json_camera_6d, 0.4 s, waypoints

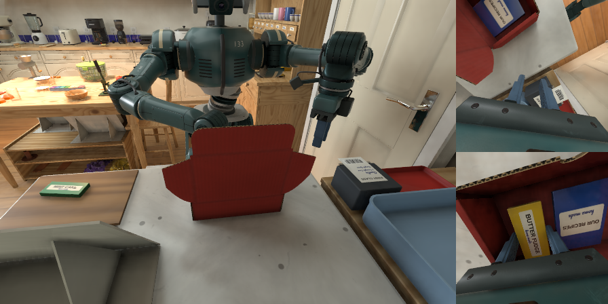R -38 117 596, 0 84 54, 99 -7 11, 55. L 234 -33 547, 0 83 56, 60 -44 66, 30. Base. Camera 448, 1 -84 -54
{"right": {"position": [-0.038, 0.117, 0.596], "rotation": [-0.134, -0.539, 0.831, 0.991, -0.070, 0.114], "gripper": 0.055}, "left": {"position": [0.234, -0.033, 0.547], "rotation": [-0.798, -0.337, 0.500, 0.603, -0.442, 0.664], "gripper": 0.030}, "base": [0.000, 0.000, 0.000]}

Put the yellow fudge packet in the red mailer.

{"right": {"position": [-0.038, 0.124, 0.601], "rotation": [-0.134, -0.537, 0.833, 0.991, -0.071, 0.114], "gripper": 0.049}, "left": {"position": [0.234, -0.033, 0.547], "rotation": [-0.797, -0.339, 0.500, 0.604, -0.443, 0.663], "gripper": 0.030}, "base": [0.000, 0.000, 0.000]}
